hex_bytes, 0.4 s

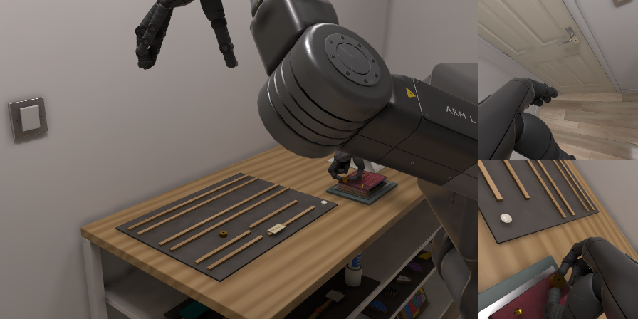R 334 609 1441, 0 100 0, -99 0 17, 10, tips 19 29 106, 18 65 108, 6 44 69, -10 41 62, -21 40 56. L -70 115 715, 0 100 0, 100 0 -9, 96, tips 15 12 123, 21 -106 124, 4 -106 125, -13 -107 122, -28 -104 102. Base. Camera 646, 0 35 94, 100 0 0

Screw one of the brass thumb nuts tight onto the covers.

800800800800800800F007418288018967BF8038008008008008008008008008007FE7FC802800800800000800800800800800800800800800800800800800800800800800800
